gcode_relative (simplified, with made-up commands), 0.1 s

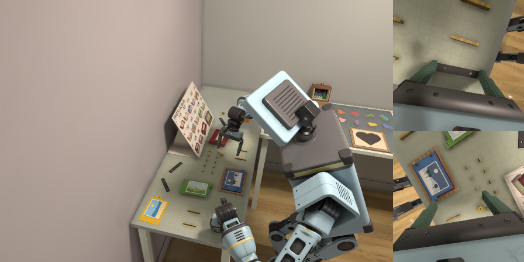R 407 -266 113, 14 31 -94, 92 -40 0, 107. L 397 173 15, -2 -29 -96, -100 9 0, 99. Base. Camera 418 1006 1222, 10 -78 -61, -99 -13 0

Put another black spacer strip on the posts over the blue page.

T2 G91 G1 X0.0 Y0.0 Z0.0 A0.0 B0.0 C0.0 S96.0
